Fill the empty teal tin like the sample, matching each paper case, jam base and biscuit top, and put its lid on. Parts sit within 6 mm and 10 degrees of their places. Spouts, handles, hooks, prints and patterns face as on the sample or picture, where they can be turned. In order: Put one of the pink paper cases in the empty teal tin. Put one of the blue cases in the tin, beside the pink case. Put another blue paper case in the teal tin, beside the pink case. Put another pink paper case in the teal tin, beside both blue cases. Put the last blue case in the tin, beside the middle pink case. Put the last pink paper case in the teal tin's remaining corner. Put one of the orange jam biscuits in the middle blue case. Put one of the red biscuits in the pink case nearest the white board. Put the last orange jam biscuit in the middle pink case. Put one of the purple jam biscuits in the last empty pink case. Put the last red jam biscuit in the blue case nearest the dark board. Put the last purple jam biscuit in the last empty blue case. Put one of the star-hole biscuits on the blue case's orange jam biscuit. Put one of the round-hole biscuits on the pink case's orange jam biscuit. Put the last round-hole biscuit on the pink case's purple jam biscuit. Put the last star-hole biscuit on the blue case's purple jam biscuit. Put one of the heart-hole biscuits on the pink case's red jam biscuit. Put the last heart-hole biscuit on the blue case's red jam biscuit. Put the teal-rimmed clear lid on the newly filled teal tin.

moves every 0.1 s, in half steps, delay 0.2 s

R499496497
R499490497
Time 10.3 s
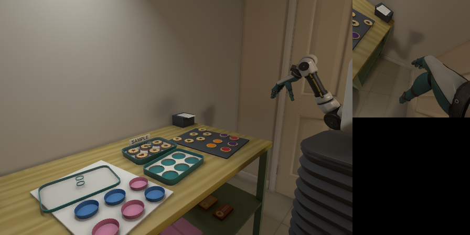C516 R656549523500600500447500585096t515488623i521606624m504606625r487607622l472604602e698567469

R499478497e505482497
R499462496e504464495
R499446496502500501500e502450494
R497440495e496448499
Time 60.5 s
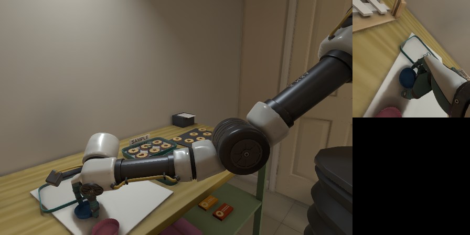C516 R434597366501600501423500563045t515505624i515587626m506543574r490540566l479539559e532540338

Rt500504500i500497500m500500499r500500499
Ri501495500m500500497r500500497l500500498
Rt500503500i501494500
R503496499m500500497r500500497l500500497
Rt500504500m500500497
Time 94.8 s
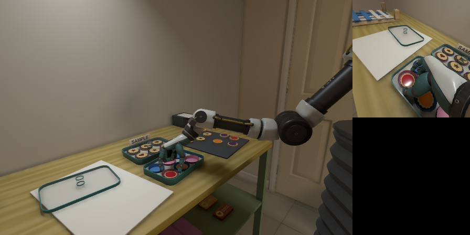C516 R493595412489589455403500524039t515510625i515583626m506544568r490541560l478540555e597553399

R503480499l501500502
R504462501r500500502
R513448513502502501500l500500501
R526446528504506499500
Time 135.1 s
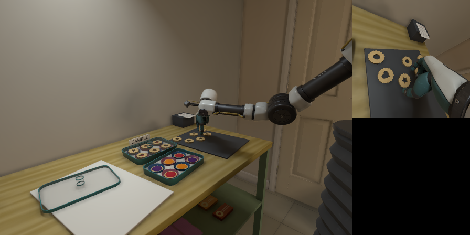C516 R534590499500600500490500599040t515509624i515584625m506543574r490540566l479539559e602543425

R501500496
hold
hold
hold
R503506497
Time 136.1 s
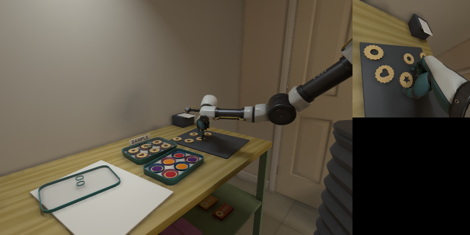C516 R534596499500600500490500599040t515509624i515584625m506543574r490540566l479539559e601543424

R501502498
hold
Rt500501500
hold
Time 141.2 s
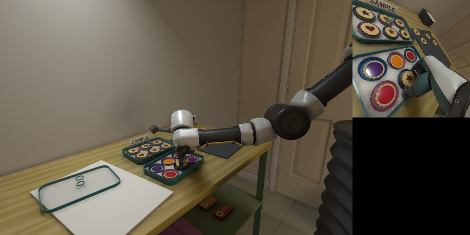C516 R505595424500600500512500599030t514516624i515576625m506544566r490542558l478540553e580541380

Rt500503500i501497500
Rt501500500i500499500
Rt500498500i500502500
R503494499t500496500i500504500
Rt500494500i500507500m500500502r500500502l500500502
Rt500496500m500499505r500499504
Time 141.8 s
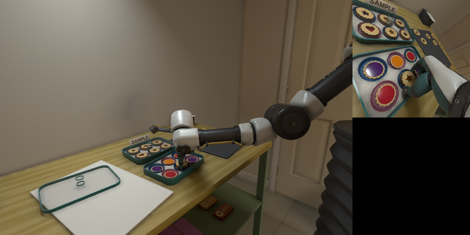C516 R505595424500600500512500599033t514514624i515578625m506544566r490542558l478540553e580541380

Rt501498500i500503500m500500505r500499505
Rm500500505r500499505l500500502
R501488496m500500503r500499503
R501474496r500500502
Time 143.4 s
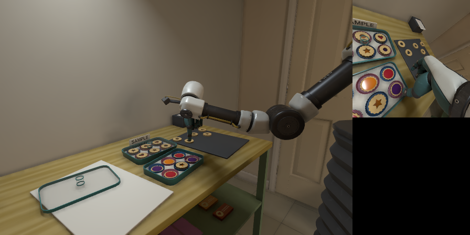C516 R516574445500600500513500599040t515509624i515584625m506544574r490540566l479539559e586546393

B502497502
B510490509
B522481519
B531474527
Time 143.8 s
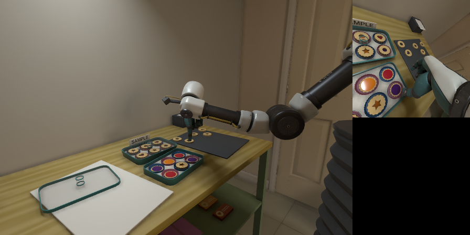C516 R515573445500600500512500599040t515509624i515584625m506544574r490540566l479539559e584545394

B535470530
B535470529
B530475525
B521483518
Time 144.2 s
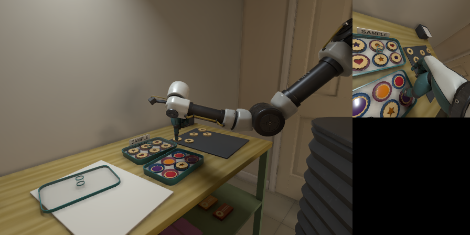C516 R494574449500600500504500600040t515509624i515584625m506544574r490540566l479539559e566545404

B509493508
hold
hold
hold
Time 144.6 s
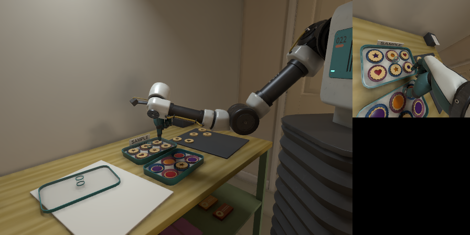C516 R482574450500600500500500600040t515509624i515584625m506544574r490540566l479539559e560546406

hold
hold
hold
hold
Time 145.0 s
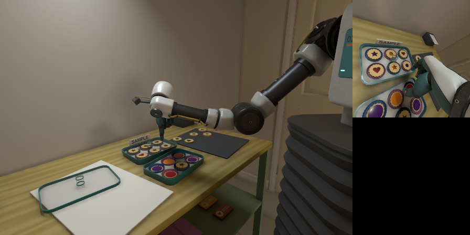C516 R484574449500600500500500600040t515509624i515584625m506544574r490540566l479539559e560545407

hold
hold
hold
R507500517
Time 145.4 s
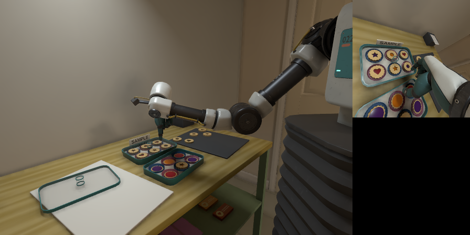C516 R483574450500600500500500600040t515509624i515584625m506544574r490540566l479539559e560546406

R514504541
R527508570500502500500
R535512590
R541514603500502500500
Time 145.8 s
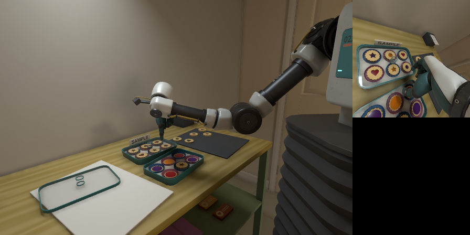C516 R485575455500600500500500600040t515509624i515584625m506544574r490540566l479539559e562547412

R542514607500502500500
R541514609
R542518607502502501500
R539528602502504501500
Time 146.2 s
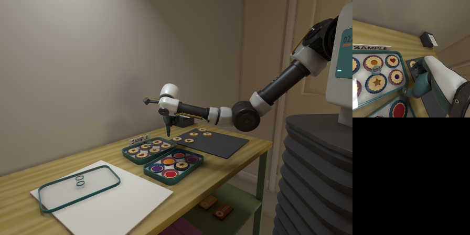C516 R493579477500600500502500600040t515509624i515584625m506544574r490540566l479539559e568547428

R536536593
R527544568
R517546537
R506532513
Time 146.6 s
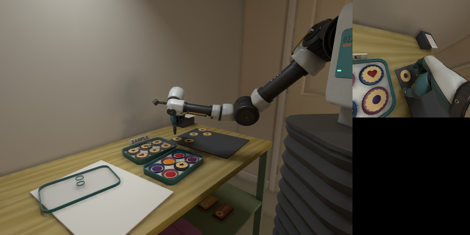C516 R500586498500600500503500600040t515509624i515584625m506544574r490540566l479539559e573546438

R504512501
R501500498
hold
hold
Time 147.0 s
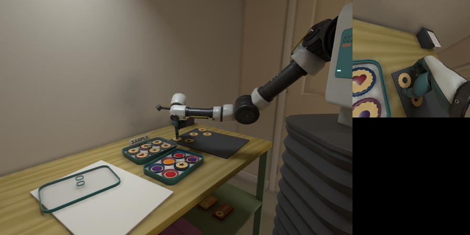C516 R501592501500600500503500600040t515509624i515584625m506544574r490540566l479539559e573546439

hold
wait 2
R502494494
hold
hold
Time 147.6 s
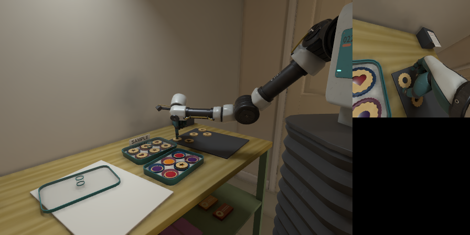C516 R501592501500600500503500600040t515509624i515584625m506544574r490540566l479539559e573546439

hold
R501506496
R501516496
R501522496
R501520498
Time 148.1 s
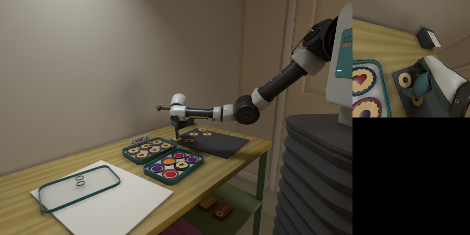C516 R501593501500600500503500600040t515509624i515584625m506544574r490540566l479539559e573546438

R503516499
R503510499
hold
hold
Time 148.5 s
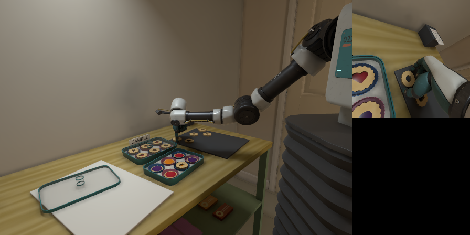C516 R501598501500600500503500600040t515509624i515584625m506544574r490540566l479539559e573546437

Rt500506500i500494500
Rt500502500i500498500
Rt500506500i501494500m500500498r500500498l500500499
Rt500506500i501494500m500500497r500500497l500500497
Rm500500497
Rt500506500i500494500m500500497r500500497l501500498
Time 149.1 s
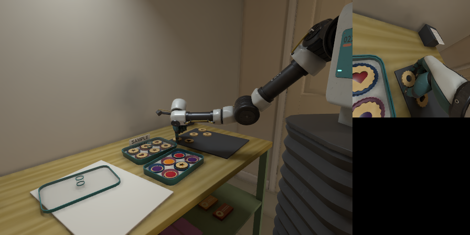C516 R501598501500600500503500600035t515512624i515581625m506544573r490540565l479539558e572546437

Rt500506500i500494500m500500497r500500497l501501498
hold
Rt501507499i501494499m500500497r500501498l500501498
hold
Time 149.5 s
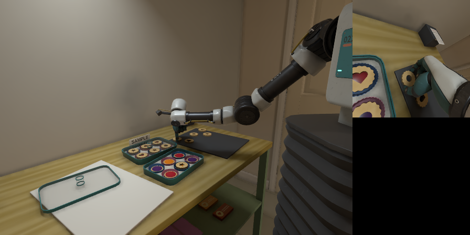C516 R501598501500600500503500600030t515515625i515577626m506544569r490540561l479540555e572546437

hold
Ri500494499m500500499r500501498l500500499
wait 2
R501482496
R502462494
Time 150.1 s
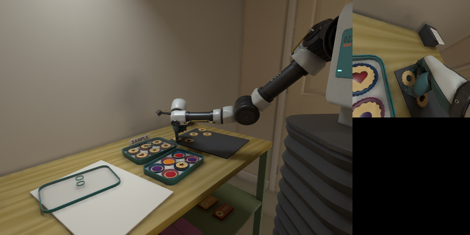C516 R501598501500600500503500600029t515516624i515577625m506544566r490542559l479541553e573546437

R499438483
R496428461
R492438430500498500500
R486458404t499507500i501494500
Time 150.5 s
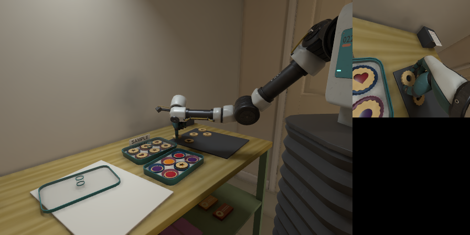C516 R501590499500600500503500600029t515516624i515577625m506544566r490542558l479541553e574547437

R483478389498498499500
R482488386500498500500
R484496387500496500500
R484496387
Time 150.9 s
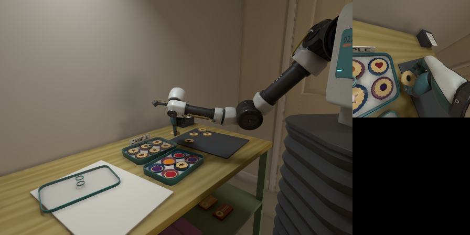C516 R498583479500600500502500600029t515516625i515577625m506544566r490542558l479541553e572551426

R485498389498498499500
R484498387500498500500
R483504389500496500500
R483512393
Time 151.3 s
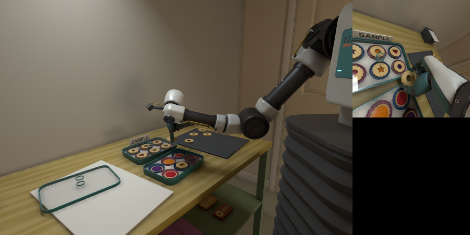C516 R494583456500600500500500600029t514516625i515577625m506544566r490542558l479541553e570554409

R488522418
R495530447
R498524476
R501512492
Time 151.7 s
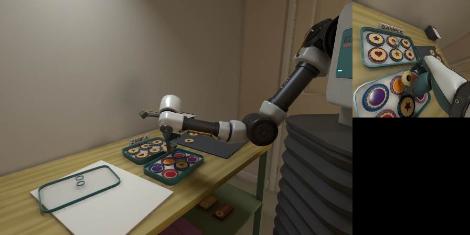C516 R491586437500600500499500600029t514516625i515577625m506544566r490542558l479541553e569553397

hold
R503498499
hold
hold
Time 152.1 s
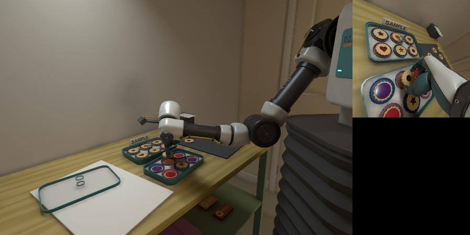C516 R491589435500600500499500600029t514516625i515577625m506544566r490542558l479541553e570554396

R500506500500498500500
R500514500500496500500
R502518501
R503518499500498500500
R503514499
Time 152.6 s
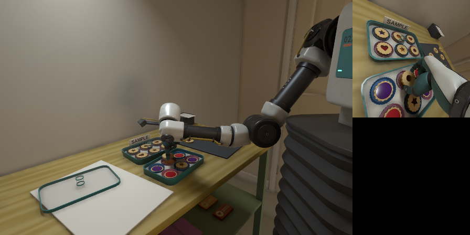C516 R490592436500600500497500600029t514516625i515577625m506544566r490542558l479541553e570554397

R503510499
hold
hold
R501496498
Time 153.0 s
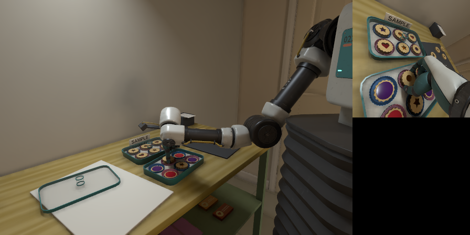C516 R491595436500600500496500600029t514516625i515577625m506544566r490542558l479541553e571554397

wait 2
Rt500503500i500497500
Rt499500500i500499500
Rt500498500i500502500
Rt500496500i500504500
Rt500493500i500507500m500500502r500500502l500500502
Rt501494500i500505500m500500505l501498503
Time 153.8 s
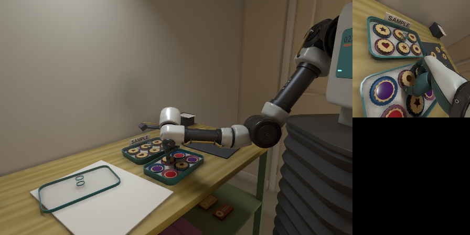C516 R490595436500600500496500600032t514514625i515579626m506544566r490542558l479541553e571554397

Rt501497500m500500506l501498503
Rm500500505r500500502l500498503
R503486499m500500503l500500502
R503468499r500500502l500500502
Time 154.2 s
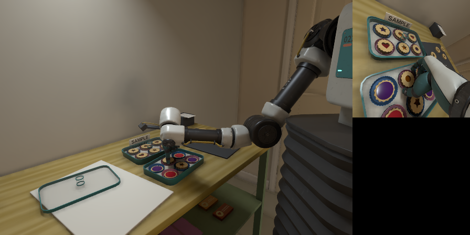C516 R490595436500600500496500600040t515509625i515584626m506544572r490541561l479539556e571554397

R506452508m500500501r500500502
R514444528l500500502
R526450555r499500502
R538466581500498500500
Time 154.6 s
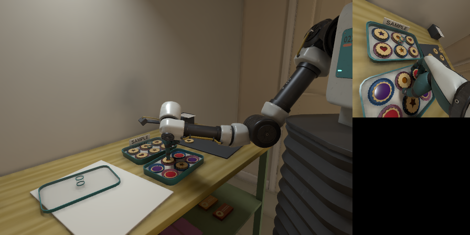C516 R491587438500600500496500600040t515509625i515584626m506544574r490541563l479539558e570554398

R545482598
R548490603500498500500r500499501
R547494605500498500500
R548496603500496500500
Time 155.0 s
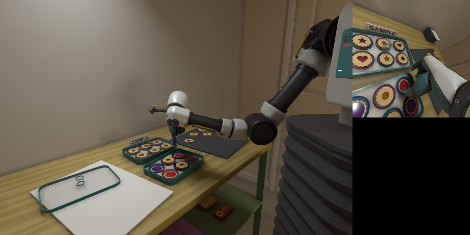C516 R500583457500600499495501600040t515509625i515584626m506544574r490541565l478539560e576557413

R548494603r500500501
R548494603502498501500
R546496602
R546496600500498500500
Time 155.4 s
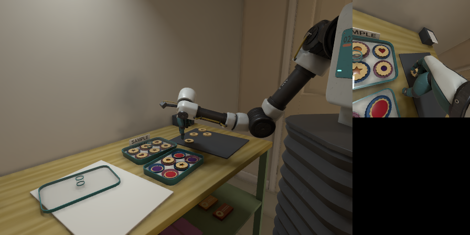C516 R509583479500600499493500600040t515509625i515584626m506544574r490540566l478539560e586556433

R548496603
R548496603502498501500
R546504600502498501500
R543514597
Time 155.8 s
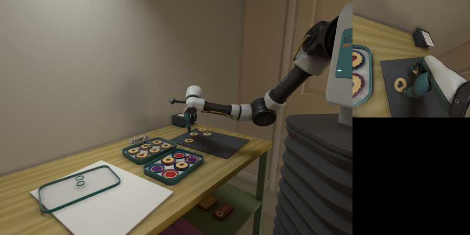C516 R518583501500600499492501600040t515509625i515584626m506544574r490541566l478539560e597549451

R536528580500498500500
R525538551
R513536523
R504520506
